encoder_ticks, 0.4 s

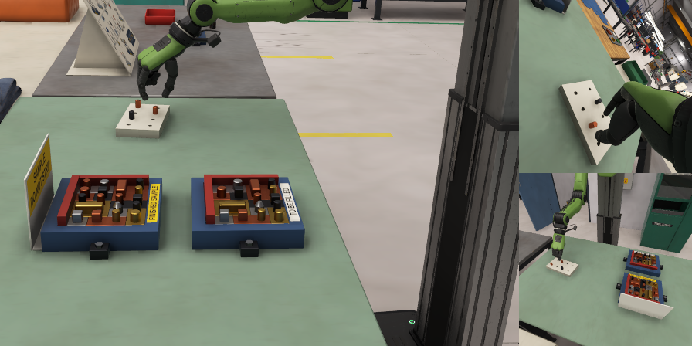R joints 28 0 59 -48 -22, 643 -171 68, 7 -23 -97, 95 30 -1, 20, tips 14 23 124, 15 71 125, 6 44 74, -10 40 66. Torso joints 933. Base. Camera 707 1435 558, -18 -90 -39, -98 18 4
2363,2050,2718,1505,1794,20,14,23,124,15,71,125,6,44,74,-10,40,66,933,0,0,2048

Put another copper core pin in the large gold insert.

2367,2050,2694,1525,1794,20,15,22,124,15,71,125,6,43,74,-10,40,65,933,0,0,2048
